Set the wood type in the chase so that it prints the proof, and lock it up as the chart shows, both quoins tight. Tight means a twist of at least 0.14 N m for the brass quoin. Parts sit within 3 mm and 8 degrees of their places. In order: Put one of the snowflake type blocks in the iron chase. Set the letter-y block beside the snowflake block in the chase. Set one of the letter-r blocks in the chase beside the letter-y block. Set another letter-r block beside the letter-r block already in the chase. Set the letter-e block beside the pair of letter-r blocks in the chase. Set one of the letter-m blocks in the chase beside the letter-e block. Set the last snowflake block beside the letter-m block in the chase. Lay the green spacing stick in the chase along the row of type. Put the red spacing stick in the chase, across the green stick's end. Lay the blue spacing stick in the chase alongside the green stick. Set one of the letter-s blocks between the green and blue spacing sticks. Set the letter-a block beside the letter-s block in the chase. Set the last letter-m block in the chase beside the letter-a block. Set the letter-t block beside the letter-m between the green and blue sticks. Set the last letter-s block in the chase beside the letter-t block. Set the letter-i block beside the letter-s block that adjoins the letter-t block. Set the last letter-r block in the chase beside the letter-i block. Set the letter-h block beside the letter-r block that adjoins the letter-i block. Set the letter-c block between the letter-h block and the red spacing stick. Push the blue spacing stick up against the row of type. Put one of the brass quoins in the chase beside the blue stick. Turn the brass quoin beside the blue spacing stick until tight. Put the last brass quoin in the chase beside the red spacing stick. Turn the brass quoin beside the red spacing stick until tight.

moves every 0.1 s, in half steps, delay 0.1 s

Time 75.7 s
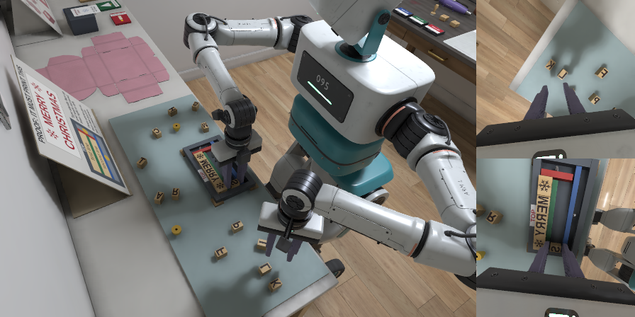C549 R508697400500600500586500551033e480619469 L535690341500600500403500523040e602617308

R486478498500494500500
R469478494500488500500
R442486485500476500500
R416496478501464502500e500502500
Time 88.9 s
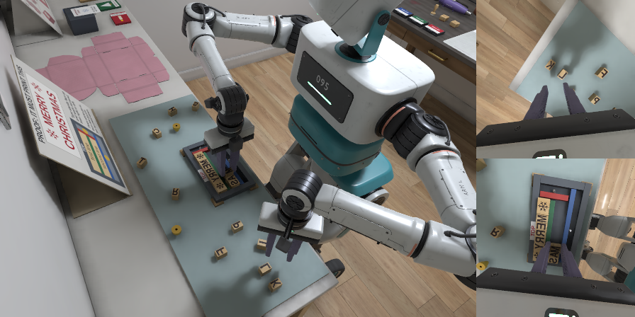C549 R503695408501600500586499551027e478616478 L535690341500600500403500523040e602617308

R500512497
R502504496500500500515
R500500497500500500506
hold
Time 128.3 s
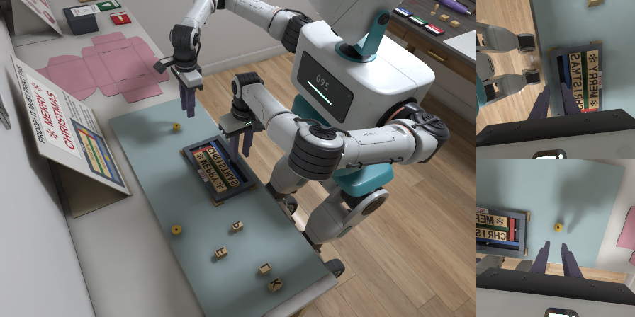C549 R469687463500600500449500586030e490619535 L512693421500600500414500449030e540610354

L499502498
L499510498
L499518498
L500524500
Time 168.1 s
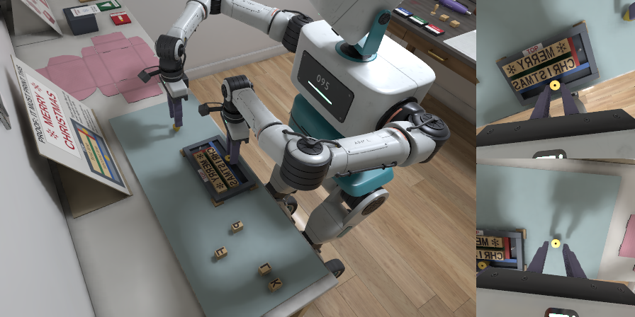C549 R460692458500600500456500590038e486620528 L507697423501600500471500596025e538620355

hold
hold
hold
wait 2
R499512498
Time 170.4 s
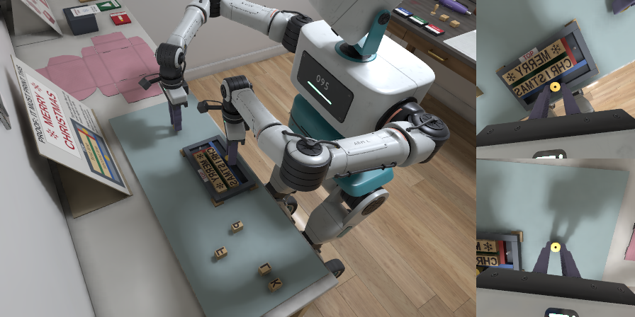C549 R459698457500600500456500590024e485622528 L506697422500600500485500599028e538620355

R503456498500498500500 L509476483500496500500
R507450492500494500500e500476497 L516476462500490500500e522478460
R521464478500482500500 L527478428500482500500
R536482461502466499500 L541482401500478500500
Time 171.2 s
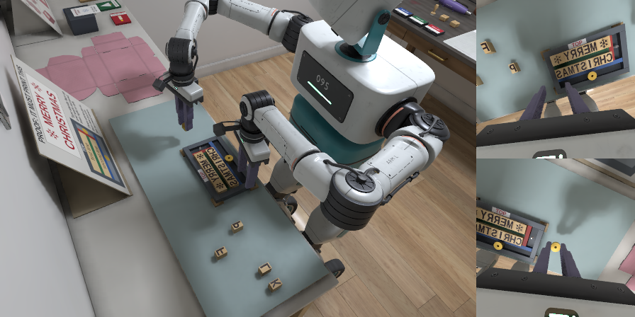C549 R470687446500600500428500569024e482617520 L517688394499600501463499593050e556615329

R545504451499458498500 L553480374500470497500e617494429
R531506468500472500500e492494468 L551482375500472497500e619504441
R515510483500486500500 L549482382498474497500e613504456
R505510493 L543484394498476497500
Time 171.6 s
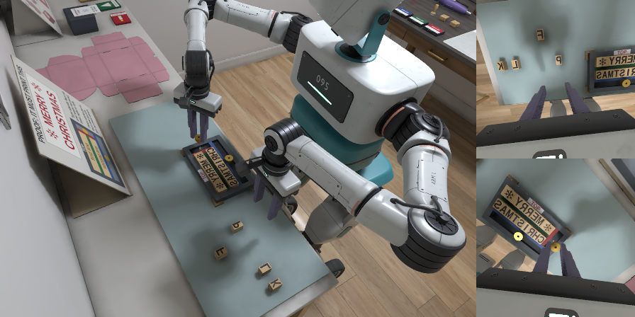C549 R481688435500600501409500542024e479616509 L529683367499600501443498582050e582614313

R500508500499500498500 L531488424499482498500
L518492452499488498500
L508496475
hold
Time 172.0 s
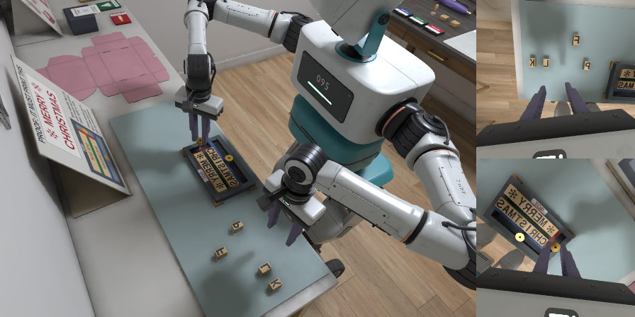C549 R481690434500600500409500540024e479617508 L536681350500600501433499574050e599616308

hold
hold
R500508500
R500516500
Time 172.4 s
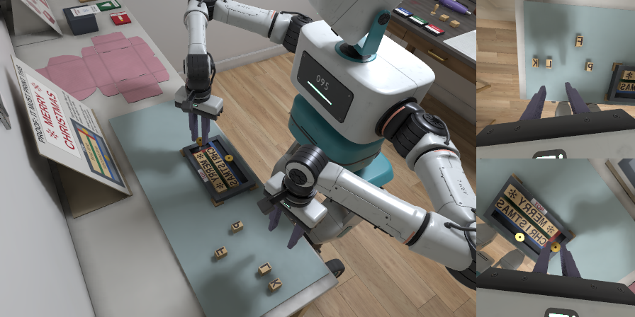C549 R481690434500600500409500541024e479617509 L536681348500600500432500573050e600616308

R500520500
R499518498
R500514500
R500510500
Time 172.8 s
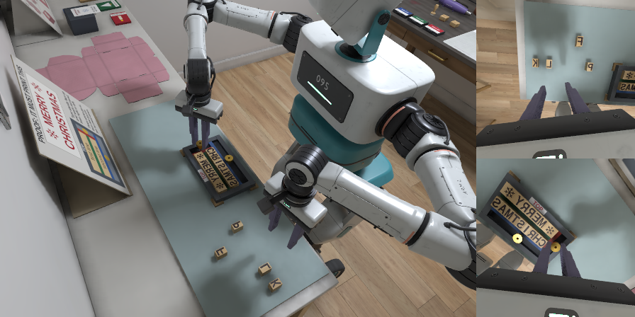C549 R481693434500600500409500541024e478619508 L536681348500600500432500573050e600616308

R500508500
R500506500
R500504500
hold
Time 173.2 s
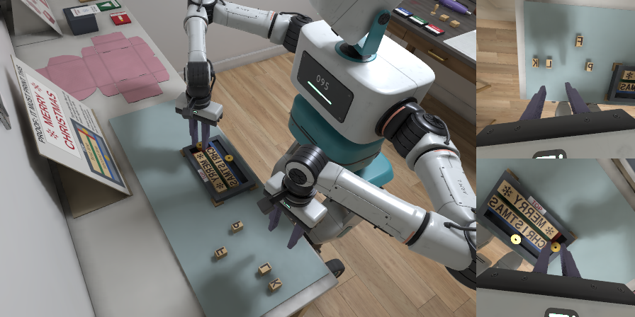C549 R481695434500600500409500541024e478620508 L536681348500600500432500573050e600616308

hold
R500502500500516500496
R500500500500536500500
R500500500500568500500
R500500500500594500500e501490502
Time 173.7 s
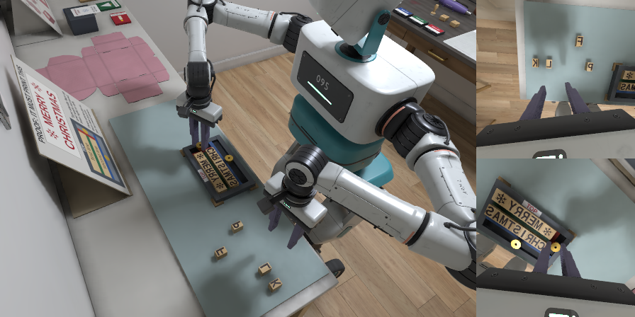C549 R481695434500600500418500558024e478620508 L536681348500600500432500573050e600616308

R500500500500606500500
R500500500500608500500
R500500500500608500500
R500500500500608500500
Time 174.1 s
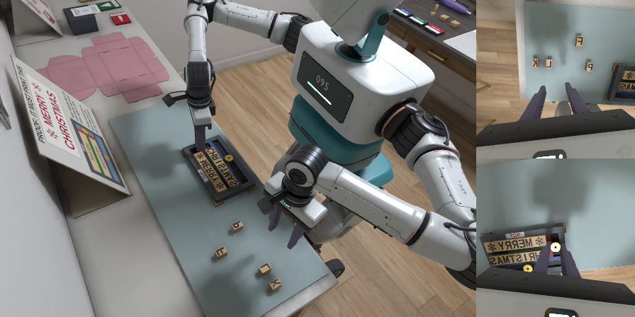C549 R481695434500600500485500599024e479618508 L536681348500600500432500573050e600616308

R500500500500608500500e500492497
R500500500500608500500
R500500500500608500500
R500500500500608500500
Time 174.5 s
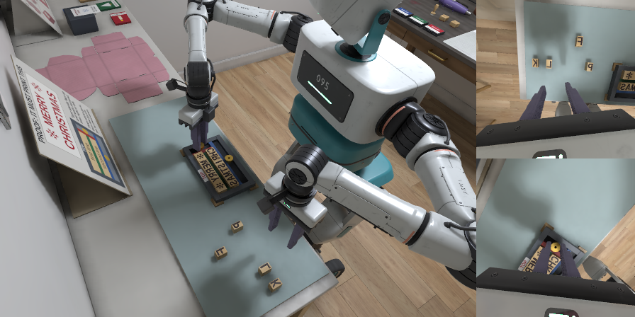C549 R481695434500600500562500578024e479618508 L536681348500600500432500573050e600616308

R500500500500608500500e502490499
R500500500500608500500
R500500500500608500500
R500500500500608500500
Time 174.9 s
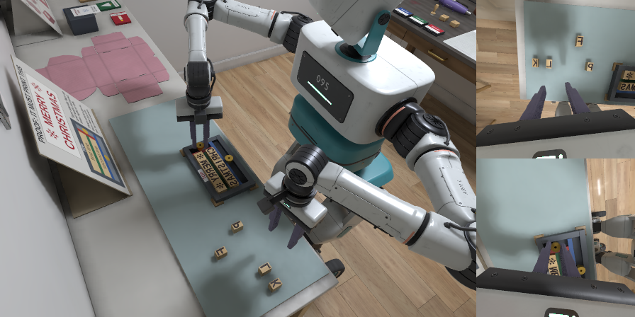C549 R481695434500600500600500507024e479616508 L536681348500600500432500573050e600616308

R499500498500610500500e500494497
R499500498500610500500
R499498498500608500500
R499498498498608501500e502492499
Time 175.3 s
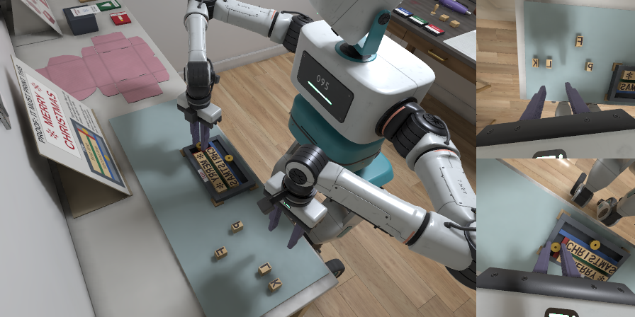C549 R481695434500600500573500431024e479616508 L536681348500600500432500573050e600616308

R499498498498608501500
R499498498500608500500
R500498500500608500500
R498498501501602502515e502488499
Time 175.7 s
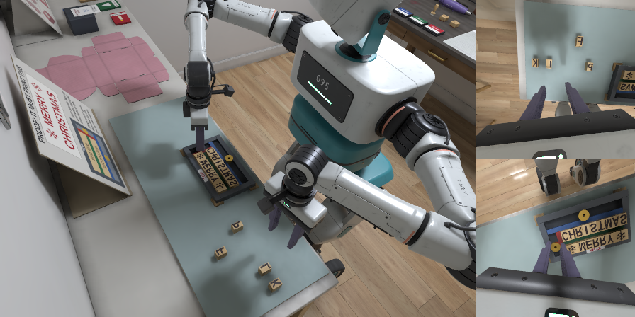C549 R481695434500600500509500400024e479615508 L536681348500600500432500573050e600616308

R498498501501568502505
R498498501500522500500
R498498501500460500500
R500498500500412500500
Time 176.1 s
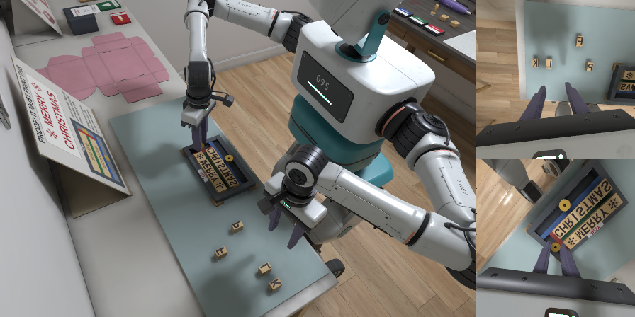C549 R481695434500600500460500408024e479613508 L536681348500600500432500573050e600616308

R502502499500392500500
R500502500500388500500e500500500
R500500500500388500500
R500500500500388500500
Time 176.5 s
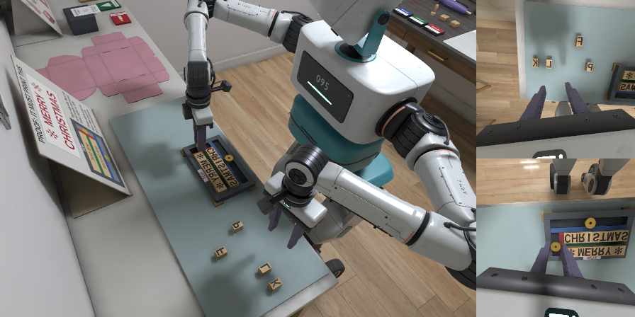C549 R481695434500600500543500410029e479615508 L536681348500600500432500573050e600616308

R501500502500388500500
R500500500500388500500
R500500500500388500500e500502503
R500500500500388500500
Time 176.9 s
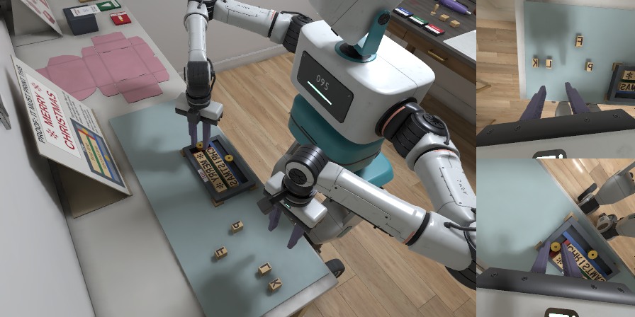C549 R481695434500600500596500474029e479616508 L536681348500600500432500573050e600616308

R500500500500388500500
R500502500500388500500
R500500500500388500500e500500500
R500500500500388500500
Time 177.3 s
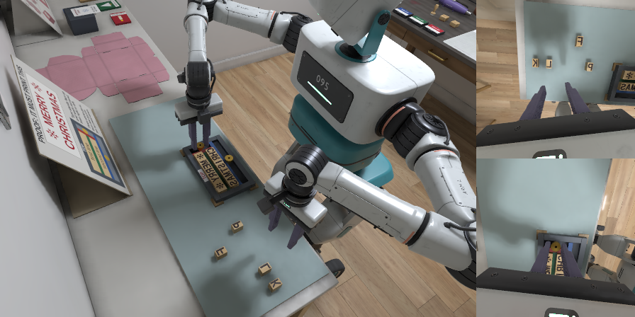C549 R481695434500600500583500556029e479618508 L536681348500600500432500573050e600616308

R500500500500390500500
R500500500500390500500
R500500500500388500500e500500500
R500500500500388500500
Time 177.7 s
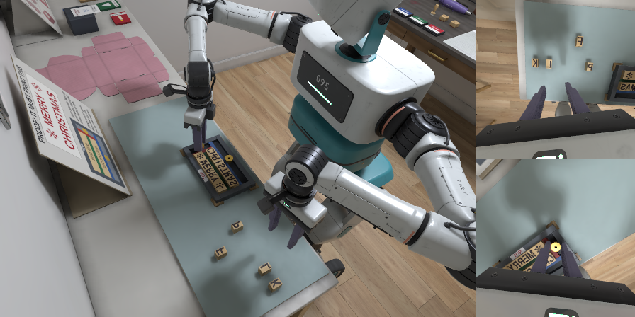C549 R481695434500600500513500599029e479619508 L536681348500600500432500573050e600616308

R500500500500388500500
R498500501500388500500
R500500500500388500500e500500500
R500500500500396500491
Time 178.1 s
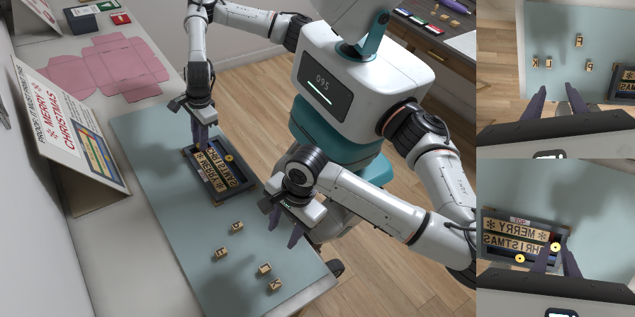C549 R481695434500600500434500575029e478619509 L536681348500600500432500573050e600616308

R500500500501432502500
R500500500501472502500
R500500500500492500500
hold
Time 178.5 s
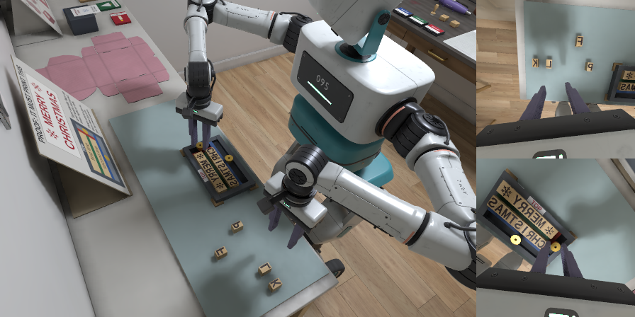C549 R481695434500600500409500541029e478619508 L536681348500600500432500573050e600616308

hold
hold
R500500500
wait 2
R500500500500548500500
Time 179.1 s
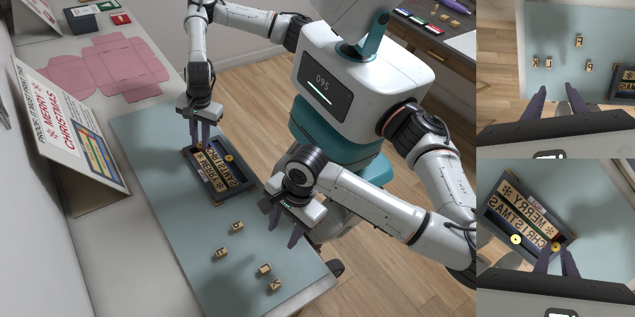C549 R481695434500600500409500541024e478619508 L536681348500600500432500573050e600616308

R500500500500594500500
R500500500500610500500e500494497
R500500500500612500500
R500500500500612500500
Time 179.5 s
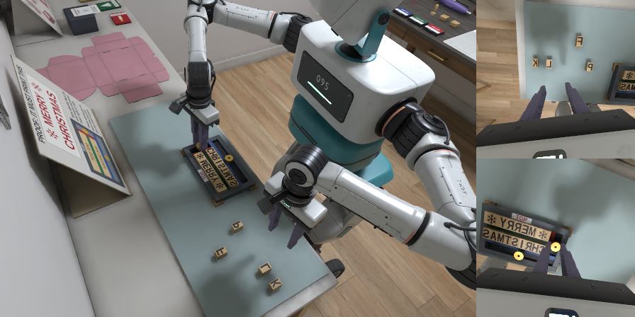C549 R481695434500600500445500583023e478619508 L536681348500600500432500573050e600616308

R500500500500612500500e501490502
R500500500500612500500
R500500500500612500500
R500500500500612500500
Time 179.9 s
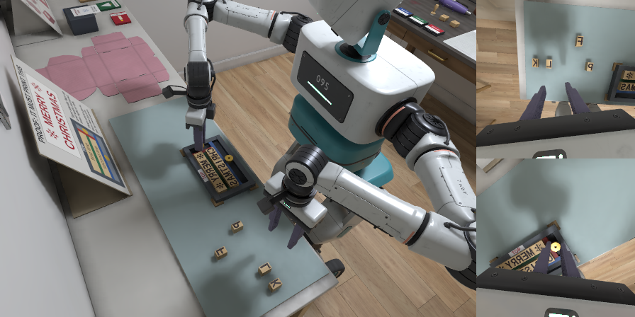C549 R481695434500600500516500599023e479618508 L536681348500600500432500573050e600616308

R500500500500612500500
R500500500500610500500e501490502
R500500500500610500500
R500500500500612500500
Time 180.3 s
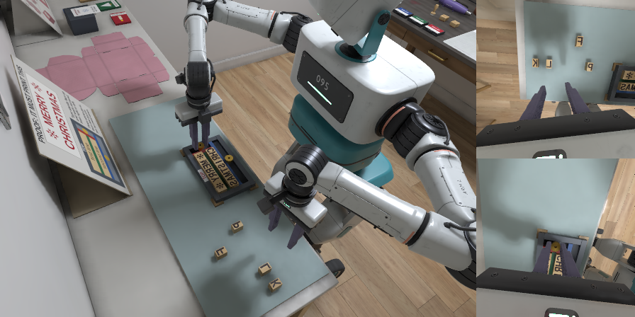C549 R481695434500600500590500544023e479617508 L536681348500600500432500573050e600616308

R500500500500612500500
R500500500500612500500
R500498500500612500500e502490499
R500498500500612500500
